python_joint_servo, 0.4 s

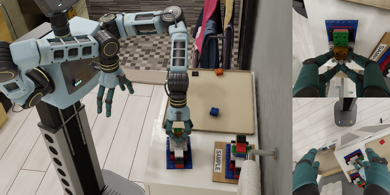R joints 156 28 -124 116 -36 76 153, 337 -85 285, 0 0 -100, 0 100 0, 112, tips 19 -66 131, 19 66 131, -19 66 131, -19 -66 131. L joints 102 25 -110 91 -79 60 94, 509 27 88, 11 -23 -97, 86 51 -2, 24, tips 18 19 129, 19 -21 130, -19 -6 128, -19 3 128. Torso joints 796. Base. Camera 984 -759 1062, -47 61 -64, 83 55 -8
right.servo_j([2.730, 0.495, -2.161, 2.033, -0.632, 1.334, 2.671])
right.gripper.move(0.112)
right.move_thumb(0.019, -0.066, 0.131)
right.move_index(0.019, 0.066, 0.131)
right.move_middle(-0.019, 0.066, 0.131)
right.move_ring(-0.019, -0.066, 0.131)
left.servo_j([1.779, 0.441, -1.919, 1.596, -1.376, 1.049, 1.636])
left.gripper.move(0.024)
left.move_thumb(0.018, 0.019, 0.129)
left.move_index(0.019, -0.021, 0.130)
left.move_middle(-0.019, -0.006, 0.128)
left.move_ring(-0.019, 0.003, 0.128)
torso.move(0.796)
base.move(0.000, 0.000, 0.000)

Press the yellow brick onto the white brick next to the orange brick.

right.servo_j([2.735, 0.496, -2.158, 2.035, -0.629, 1.337, 2.673])
left.servo_j([1.784, 0.455, -1.917, 1.616, -1.378, 1.047, 1.640])
left.gripper.move(0.036)
left.move_thumb(0.019, 0.026, 0.130)
left.move_index(0.019, -0.029, 0.131)
left.move_middle(-0.019, -0.016, 0.129)
left.move_ring(-0.019, 0.014, 0.129)
